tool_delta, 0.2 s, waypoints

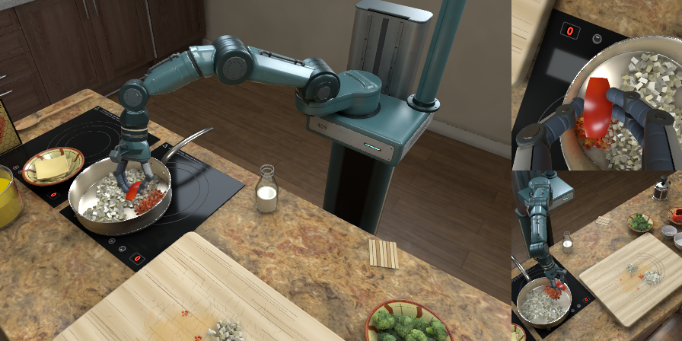R -300 698 733, -11 93 -36, -97 -2 26, 21, tips 0 -18 122, 10 16 123, -10 18 124. Camera 816, 0 66 75, 100 0 0

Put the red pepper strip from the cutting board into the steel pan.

R465528518499500494486t500504498i500499499m500493498
